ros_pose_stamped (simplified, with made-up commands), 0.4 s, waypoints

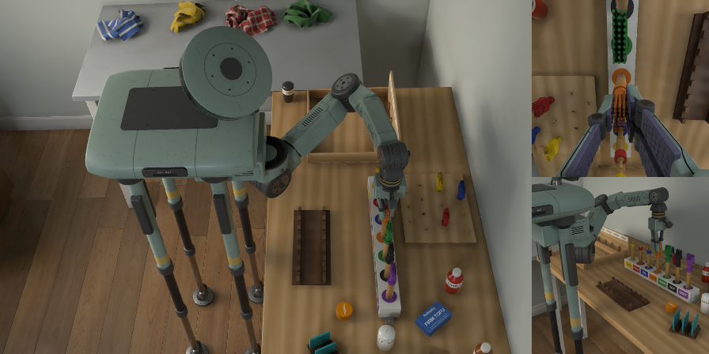R 578 -126 187, 2 0 -100, -100 0 -2, 13. Base. Camera 363 -1213 1680, -8 63 -77, 100 3 -7
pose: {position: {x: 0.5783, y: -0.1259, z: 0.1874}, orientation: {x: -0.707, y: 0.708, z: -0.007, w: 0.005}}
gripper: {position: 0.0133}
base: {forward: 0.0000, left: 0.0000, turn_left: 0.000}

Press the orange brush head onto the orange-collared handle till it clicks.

pose: {position: {x: 0.5777, y: -0.1257, z: 0.1864}, orientation: {x: -0.704, y: 0.710, z: -0.002, w: 0.001}}
gripper: {position: 0.0074}
base: {forward: 0.0005, left: -0.0005, turn_left: 0.000}
